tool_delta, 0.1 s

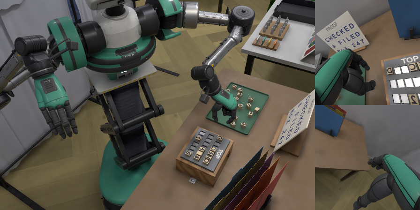R -291 588 562, 0 100 -1, 48 -1 -88, 96, tips 15 -12 123, 21 106 124, 4 106 125, -13 107 122, -28 104 102. L 209 804 730, -7 100 0, -98 -7 20, 17, tips 15 -25 124, 15 -70 126, 6 -44 75, -10 -40 66, -21 -39 60. Base. Camera 954, -3 70 72, 100 5 0

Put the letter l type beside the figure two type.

R500501500t500500500i500500500m500500500r500500500 L436471502503501467499t499500500i500501500m500500500r500500500l499500500 B500500500
